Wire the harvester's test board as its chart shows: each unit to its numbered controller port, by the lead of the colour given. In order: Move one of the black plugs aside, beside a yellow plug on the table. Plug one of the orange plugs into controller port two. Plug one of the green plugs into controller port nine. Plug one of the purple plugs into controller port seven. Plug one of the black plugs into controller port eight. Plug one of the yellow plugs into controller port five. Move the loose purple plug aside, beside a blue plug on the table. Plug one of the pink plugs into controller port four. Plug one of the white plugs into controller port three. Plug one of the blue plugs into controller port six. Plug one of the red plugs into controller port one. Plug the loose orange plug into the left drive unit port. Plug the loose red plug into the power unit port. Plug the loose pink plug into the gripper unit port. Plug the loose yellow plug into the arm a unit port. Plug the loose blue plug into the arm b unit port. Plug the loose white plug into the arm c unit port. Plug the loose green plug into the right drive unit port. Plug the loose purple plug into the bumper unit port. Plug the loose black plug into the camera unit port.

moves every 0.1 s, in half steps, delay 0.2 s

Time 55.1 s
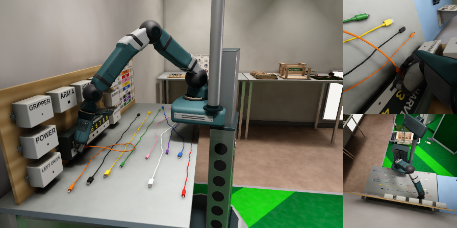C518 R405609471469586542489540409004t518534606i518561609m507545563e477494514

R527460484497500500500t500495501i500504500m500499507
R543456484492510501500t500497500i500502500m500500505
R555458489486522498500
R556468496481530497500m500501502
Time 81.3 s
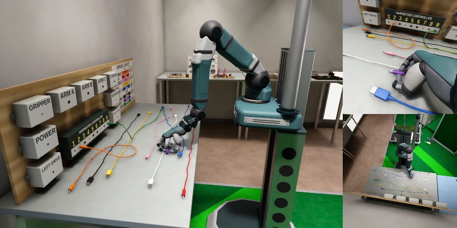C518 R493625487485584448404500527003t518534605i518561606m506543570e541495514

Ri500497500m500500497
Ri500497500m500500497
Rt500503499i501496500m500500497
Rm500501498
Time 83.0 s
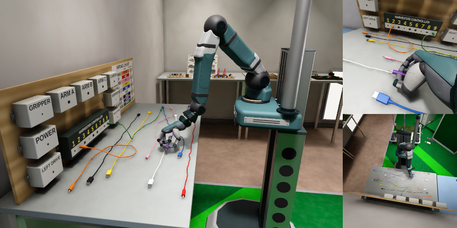C518 R493617487485583447404502529001t518536605i518558607m506545563e547488516

R458482521482530484500
R459486523482530484500
R459488523483530486500
R459488523483530486500
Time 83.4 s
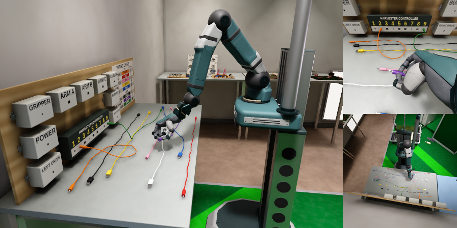C518 R484610491482577439415519548000t518536605i518558607m506545563e551484521

R459488523483530486500
R459486523483530486500
R459486523483530486500
R461488524483530486500
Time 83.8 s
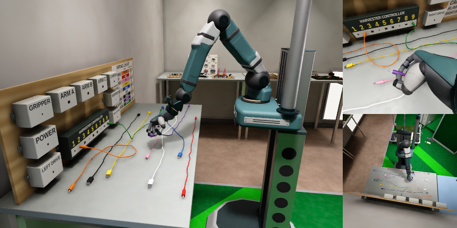C518 R476607494477572434428533561000t518536605i518558607m506545563e550484523

R461488524485532487500
R458486524485532487500
R458486521485532487500
R459486523485532487500
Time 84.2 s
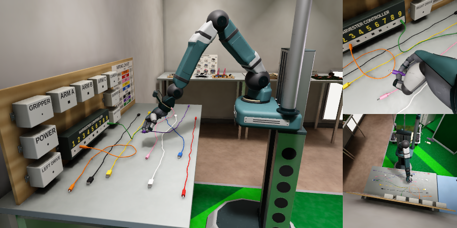C518 R467604499469566432448548570000t518536605i518558607m506545563e549484525

R459486523485532487500
R460486521486532488500
R459486520486532488500
R458486521486532488500
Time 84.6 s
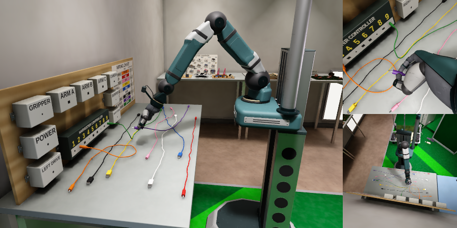C518 R458601503459562433470560574000t518536605i518558607m506545563e548486526

R458486521486534488500
R458486521486534488500
R456486520488532490500
R446494522489532488500
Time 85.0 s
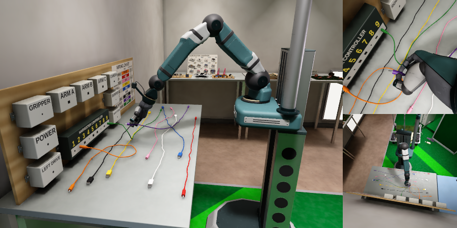C518 R449598507448559438494570571000t518536605i518558607m506545563e544488527

R437506524491530489500
R427530524495520493500
R424552521498510499500
R439560516500504500500
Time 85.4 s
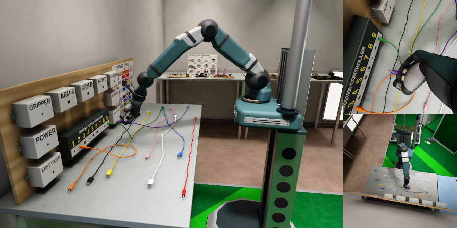C518 R437597512440559446517575564000t518536605i518558607m506545563e538495528

R460552510
R479530506
hold
hold
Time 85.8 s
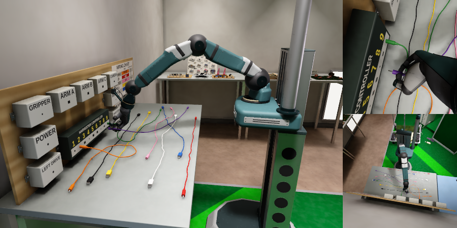C518 R423609515438560449521575562000t518536605i518558607m506545563e527511529

hold
hold
R499500502
R485498505t501509496i502491496m500500501
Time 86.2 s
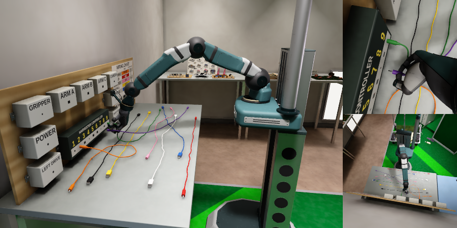C518 R423609516438559449521575562000t518536605i518558607m506545563e527511529

R472496508500500503500t502515492i503486492
R472496508t502517490i503484490
R480498504t502518490i503484490
R486498501t501514492i503487492m500500499
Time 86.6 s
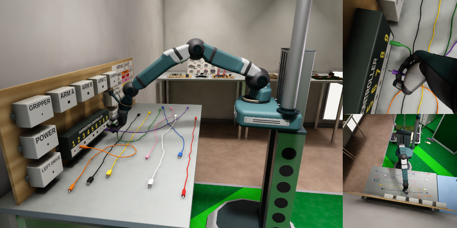C518 R420609517438559449520575563000t518536606i519558607m506545563e526514530

R490500502t500510495i501490495m500501498
R493502502
R496502502500500500500t501511494i502489494
Rt502513492i503487492
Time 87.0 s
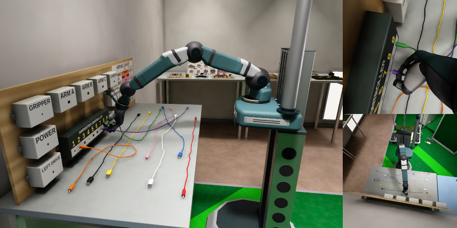C518 R417609517437559449520575563000t518536606i518558608m506545563e525517530

Rt502515491i503486491m500499501
Rt503517490i504484490
R497500500i504483489
R492500501498502496500t503517489
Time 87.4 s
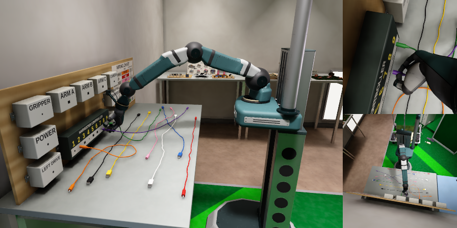C518 R416609517437559449520575563000t517536606i518558608m506545563e525517530

R486500501498506493500
R483500501498506493500
R483500501498508493500
R480500501495510496500
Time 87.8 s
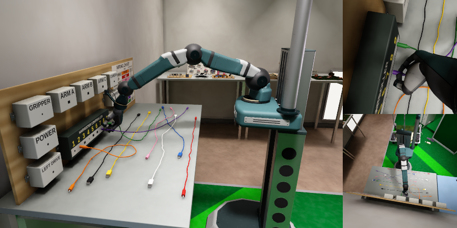C518 R415609517438560450523575562000t517536606i518558608m506545563e524519530

R480502501496512502500
R484500500496510502500
R489498498
R489500498
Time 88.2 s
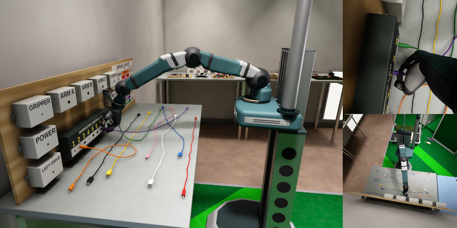C518 R413608518435560453529576558000t515537605i518558608m506545563e523522530

R489504498
R489506501
R489506504
R489504504
